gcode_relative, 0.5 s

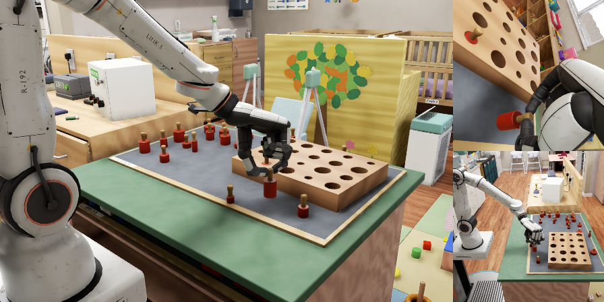R 549 -140 104, -6 -35 -93, 92 -39 9, 1, tips 25 49 154, 26 80 156, 9 63 90, -14 58 81, -31 59 73. Base. Camera -171 -627 494, 70 62 -35, 65 -76 -3

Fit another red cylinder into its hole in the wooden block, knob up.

G91 G1 X50.9 Y62.2 Z53.7 A0.3 B0.4 C7.2 S0.0
M100 (middle) 0.0 0.3 -0.9
M100 (ring) -0.4 2.6 -1.0
M100 (little) -0.5 1.0 -0.5
